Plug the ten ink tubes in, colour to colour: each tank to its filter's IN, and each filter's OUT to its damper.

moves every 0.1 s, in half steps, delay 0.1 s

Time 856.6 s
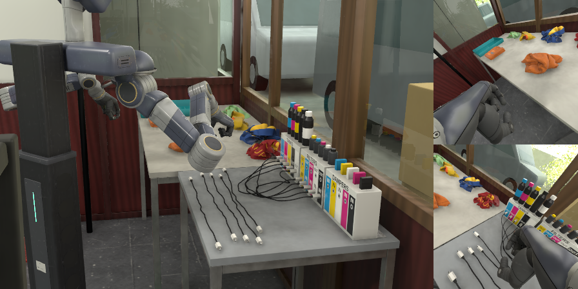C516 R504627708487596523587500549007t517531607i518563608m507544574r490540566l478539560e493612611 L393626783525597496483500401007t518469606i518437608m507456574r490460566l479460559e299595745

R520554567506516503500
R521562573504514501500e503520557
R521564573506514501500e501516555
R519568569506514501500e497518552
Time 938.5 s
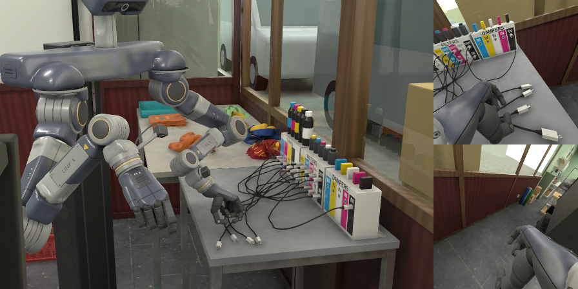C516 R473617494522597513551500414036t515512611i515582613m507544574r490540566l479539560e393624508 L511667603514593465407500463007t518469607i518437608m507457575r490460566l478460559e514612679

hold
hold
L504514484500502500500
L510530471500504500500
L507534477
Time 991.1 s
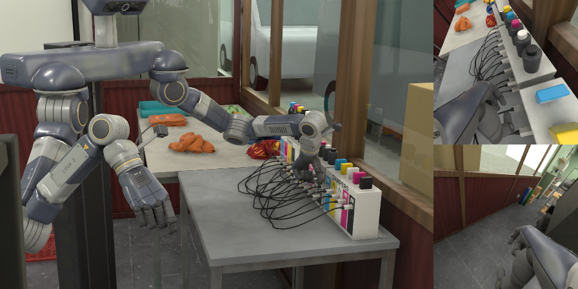C516 R473617494522597513551500414036t515512611i515582613m507544574r490540566l479539560e393624508 L582647641531593481534471411007t518469606i518437608m506456574r490460566l479461559e520609673

L440430466504540497500e512432550
L432430453506548497500t499504500i499496500e519420541
L429434440507550495500t498512501i498488499e523422523
L430438432505552495500t497516505i498482505e526428503
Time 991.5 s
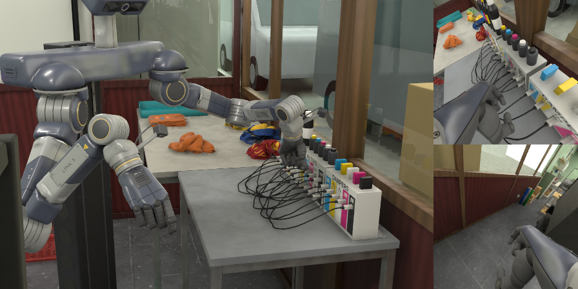C516 R473617494522597513551500414036t515512611i515582613m507544574r490540566l479539560e393624508 L571634633528593477509473404008t518470606i518436608m506456574r490460566l479460560e522597683

L431444425505554495500t498514505e530426490
L433452423507556495500t499509504i499492504e533412480
L439464426507558495500e530404474
L448478433507558495500t500502500e521400475
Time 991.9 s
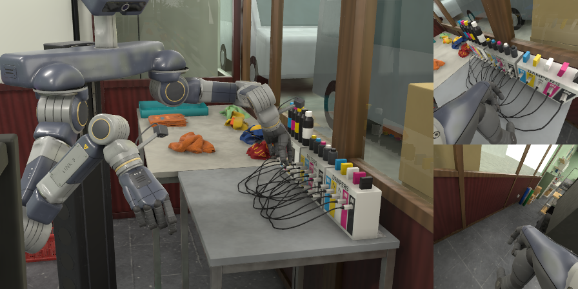C516 R473617494522597513551500414036t515512611i515582613m507544574r490540566l479539560e393624508 L555621616521593471464480409035t515487612i515419613m506456574r490460566l479460560e528579682

L464494451504550497500e510424485
L480506471502542496500e499462494
Re503500494 L490512485502530498500
L497510494502518498500
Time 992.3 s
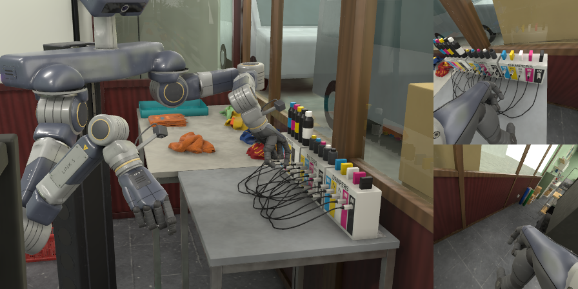C516 R472617494522597513552500414036t515512611i515582613m507544574r490540566l479539560e393624508 L548621607514594468436484425036t515488612i515418613m506456574r490460566l479460560e530564678

L500508498500508498500
L500506502
L500502502
hold
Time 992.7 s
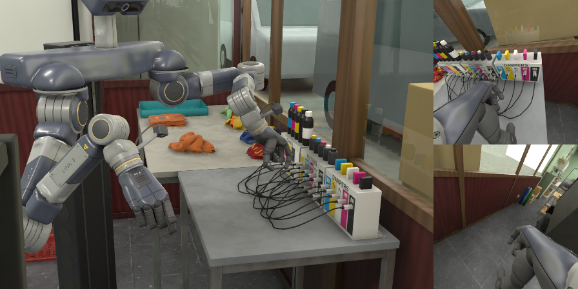C516 R473617494522597513551500414036t515512611i515582613m507544574r490540566l479539560e393624508 L548623606512594468430486430036t515488612i515418613m506456574r490460566l479460560e530564679

hold
hold
hold
hold
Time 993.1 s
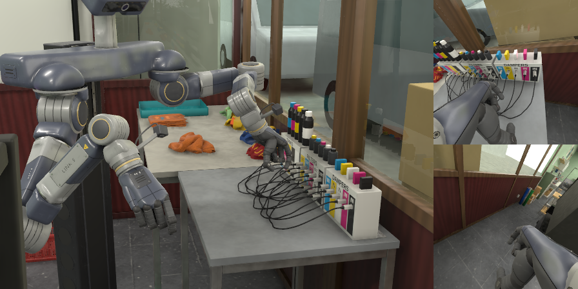C516 R473617494522597513551500414036t515512611i515582613m507544574r490540566l479539560e393624508 L548623606512594468430486430036t515488612i515418613m506456574r490460566l479460560e530564679

hold
hold
hold
hold
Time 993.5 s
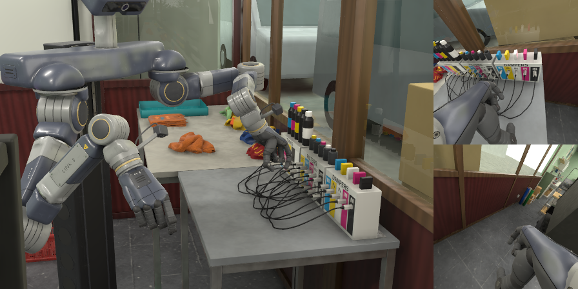C516 R473617494522597513551500414036t515512611i515582613m507544574r490540566l479539560e393624508 L548623606512594468430486430036t515488612i515418613m506456574r490460566l479460560e530564679

done
